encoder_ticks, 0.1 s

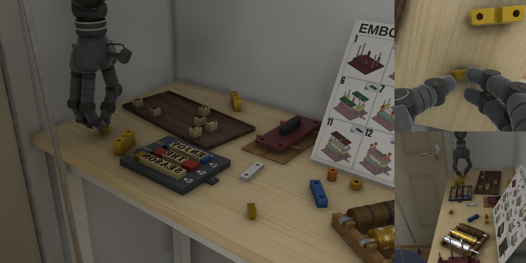R joints 77 7 -119 90 -59 -12 3, 627 97 38, -2 1 -100, -98 18 2, 10, tips 0 -17 176, 15 16 178, -15 16 178. Torso joints 895. Base. Camera -155 -378 423, 86 28 -43, 31 -95 -2
2925,2130,697,3073,1374,1914,2080,10,0,-17,176,15,16,178,-15,16,178,895,0,0,2048

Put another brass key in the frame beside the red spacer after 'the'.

2926,2130,697,3073,1374,1914,2079,2,0,-13,176,15,10,177,-15,11,178,895,0,0,2048
